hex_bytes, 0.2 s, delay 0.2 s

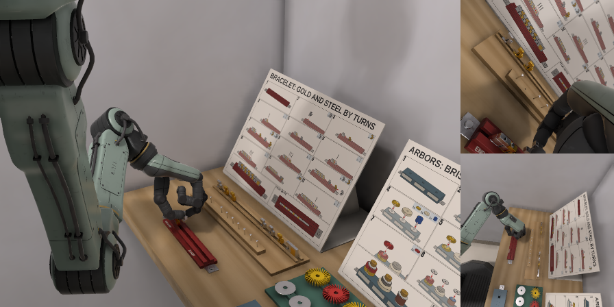R -109 716 1099, 16 93 -33, 92 -2 39, 0, tips 22 45 128, 25 66 130, 8 54 76, -14 51 68. Camera 756, -1 45 89, 100 2 0

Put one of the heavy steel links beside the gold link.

8047FD7FF800800800FFF800800800800800800800800800800800800
